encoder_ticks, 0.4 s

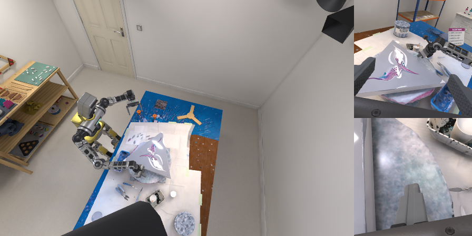R joints 71 29 -61 52 -132 65 17, 699 -300 882, 54 -10 -84, 3 -99 14, 0. L joints 62 54 -16 119 -87 69 5, 448 161 1218, 59 -75 -29, -79 -62 0, 110. Torso joints 367. Base. Camera 986 -613 2489, -9 55 -83, 96 27 7
2858,2375,1351,2638,549,2792,2239,0,2750,2659,1863,3401,1058,2830,2106,110,367,0,0,2048

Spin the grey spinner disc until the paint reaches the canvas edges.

2861,2332,1337,2590,545,2799,2245,0,2750,2658,1862,3398,1057,2830,2104,110,367,0,0,2048
